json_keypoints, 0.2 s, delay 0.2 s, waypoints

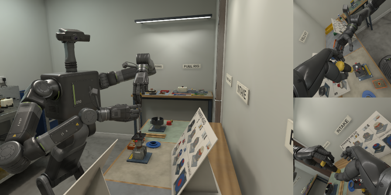R 393 -2 1183, -8 100 -5, 100 8 0, 61, tips 15 9 125, 21 84 125, 4 85 125, -12 85 121, -27 87 109. L 386 75 1205, 0 1 -100, -35 94 1, 38, tips 15 -20 124, 24 -73 125, 6 -74 125, -10 -40 64, -21 -39 58. Base. Camera 928 -793 1420, -48 85 -20, 87 49 -3
{"right": {"points": [402.4, -121.1, 1189.1, 353.1, -4.7, 1182.8, 433.6, 1.4, 1182.8], "thumb": [15.2, 8.8, 124.6], "index": [21.2, 84.2, 125.4], "middle": [4.3, 84.7, 125.0], "ring": [-12.1, 84.5, 121.4], "little": [-27.3, 86.8, 108.7]}, "left": {"points": [385.6, 74.3, 1325.5, 375.2, 102.7, 1205.8, 395.8, 48.2, 1205.2], "thumb": [15.0, -20.1, 124.2], "index": [24.0, -73.1, 125.0], "middle": [6.0, -73.5, 125.1], "ring": [-9.9, -39.8, 64.1], "little": [-21.1, -38.8, 57.8]}, "base": [0.0, 0.0, 0.000]}

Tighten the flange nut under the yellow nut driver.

{"right": {"points": [402.7, -121.0, 1188.3, 352.3, -5.0, 1181.4, 433.3, 1.8, 1182.2], "thumb": [15.3, 8.4, 124.3], "index": [21.0, 84.8, 125.0], "middle": [4.4, 84.8, 124.9], "ring": [-12.1, 84.7, 121.4], "little": [-27.2, 86.8, 108.7]}, "left": {"points": [385.9, 74.8, 1325.5, 357.5, 85.3, 1205.7, 412.7, 64.5, 1205.4], "thumb": [15.2, -20.4, 123.9], "index": [23.9, -72.4, 125.0], "middle": [5.9, -73.4, 125.1], "ring": [-9.9, -39.8, 65.7], "little": [-20.7, -38.9, 58.2]}, "base": [0.1, -0.1, -0.001]}
